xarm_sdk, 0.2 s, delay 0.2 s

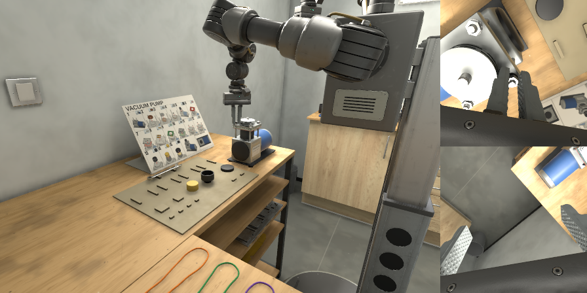R 337 -302 532, 0 0 -100, 53 85 1, 110. L 508 -7 192, 0 0 -100, 74 68 0, 12. Base. Camera -8 886 444, 53 -78 -34, -83 -56 0
right.set_servo_cartesian([337.5, -302.2, 532.0, 179.7, 0.1, 148.1])
right.set_gripper_position(850)
left.set_servo_cartesian([508.2, -7.3, 191.9, -179.8, 0.0, 132.6])
left.set_gripper_position(95)
base.move(0.0, 0.0, 0.0)

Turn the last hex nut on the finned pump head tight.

right.set_servo_cartesian([337.6, -302.4, 531.9, 179.7, 0.1, 148.1])
left.set_servo_cartesian([510.9, -6.2, 191.7, -180.0, -0.1, 95.1])
left.set_gripper_position(63)
